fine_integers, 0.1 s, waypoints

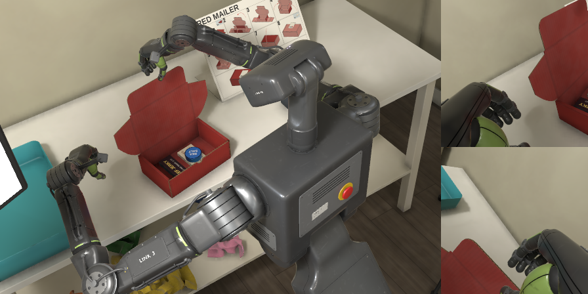R 608 11 335, 13 0 -99, 96 26 13, 27, tips 15 27 124, 21 69 125, 4 69 125, -12 70 122, -27 72 109. L 538 280 192, 9 -41 -91, -89 38 -27, 34, tips 15 -22 125, 21 -71 125, 4 -72 125, -13 -73 121, -27 -74 109. Base. Camera -654 700 1391, 59 -41 -69, -64 -76 -9
60777,1085,33503,18415,24123,1301,2736,1522,2670,12385,2063,6863,12513,403,6949,12503,-1218,6972,12167,-2717,7248,10920,53783,27974,19162,15592,-24855,6174,3412,1515,-2225,12471,2115,-7124,12526,370,-7150,12537,-1279,-7258,12129,-2727,-7441,10944,0,0,0

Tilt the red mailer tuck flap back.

62023,1089,31081,18499,24006,1356,2070,1526,2907,12416,2058,6393,12530,402,6474,12525,-1218,6484,12168,-2718,6754,10920,53801,27968,19183,15587,-24852,6165,3359,1524,-2227,12472,2112,-7088,12523,371,-7154,12533,-1275,-7167,12122,-2727,-7458,10944,6,-24,3
